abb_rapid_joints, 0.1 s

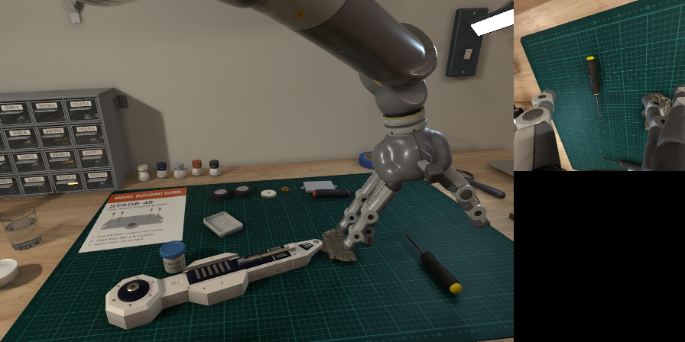R joints 11 75 0 38 -32 68 -146, 845 -201 90, 13 -21 -97, -53 81 -25, 152, tips 0 -91 176, 30 123 158, 0 90 178, -30 123 158. Torso joints 768. Camera 301 -308 396, 70 61 -37, 64 -77 -4
MoveAbsJ [10.9,75.0,0.5,38.1,-31.6,67.6,-146.1], vmax, fine, tool0;
g_MoveTo 152.3;
Set_thumb [0.0,-91.0,176.3];
Set_index [30.3,123.4,158.0];
Set_middle [0.0,89.7,178.3];
Set_ring [-30.3,123.4,158.1];
Set_torso [767.7];

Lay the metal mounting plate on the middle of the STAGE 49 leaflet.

MoveAbsJ [10.6,75.3,0.2,37.4,-31.5,68.4,-144.9], vmax, fine, tool0;
g_MoveTo 143.0;
Set_thumb [0.0,-81.9,175.8];
Set_index [30.3,124.8,157.0];
Set_middle [0.0,79.7,178.3];
Set_ring [-30.3,124.9,157.1];
